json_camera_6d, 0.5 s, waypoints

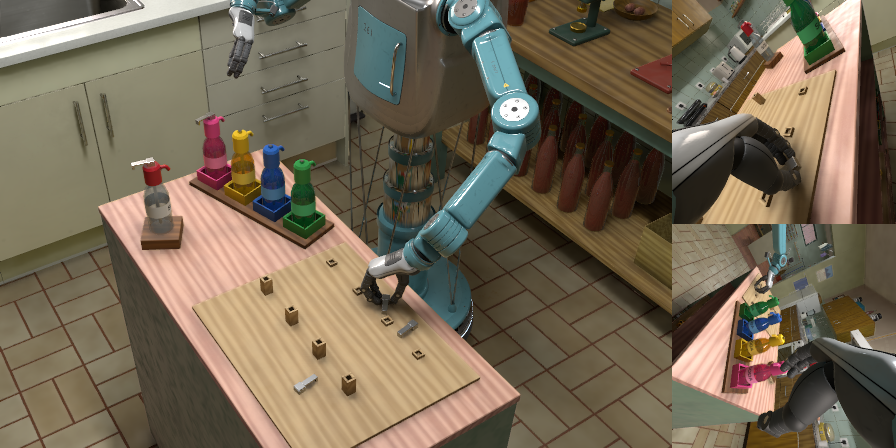R -252 -384 2023, -38 86 35, 22 45 -86, 67, tips 15 6 124, 21 88 126, 4 87 126. L 102 150 1700, 0 77 63, 99 9 -11, 18, tips 15 -30 125, 24 -62 126, 6 -64 125. Base. Camera 2098, 0 -77 -63
{"right": {"position": [-0.252, -0.384, 2.023], "rotation": [0.897, 0.250, 0.364, 0.224, 0.453, -0.863], "gripper": 0.067, "thumb": [0.015, 0.006, 0.124], "index": [0.021, 0.088, 0.126], "middle": [0.004, 0.087, 0.126]}, "left": {"position": [0.102, 0.150, 1.700], "rotation": [0.137, -0.628, 0.766, 0.991, 0.085, -0.107], "gripper": 0.018, "thumb": [0.015, -0.030, 0.125], "index": [0.024, -0.062, 0.126], "middle": [0.006, -0.064, 0.125]}, "base": [0.000, 0.000, 0.000]}

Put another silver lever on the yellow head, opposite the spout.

{"right": {"position": [-0.252, -0.384, 2.023], "rotation": [0.897, 0.251, 0.364, 0.223, 0.454, -0.863], "gripper": 0.067, "thumb": [0.015, 0.006, 0.124], "index": [0.021, 0.088, 0.126], "middle": [0.004, 0.087, 0.126]}, "left": {"position": [0.102, 0.151, 1.700], "rotation": [0.137, -0.628, 0.766, 0.991, 0.085, -0.107], "gripper": 0.000, "thumb": [0.015, -0.037, 0.124], "index": [0.024, -0.055, 0.125], "middle": [0.007, -0.058, 0.126]}, "base": [0.000, 0.000, 0.000]}
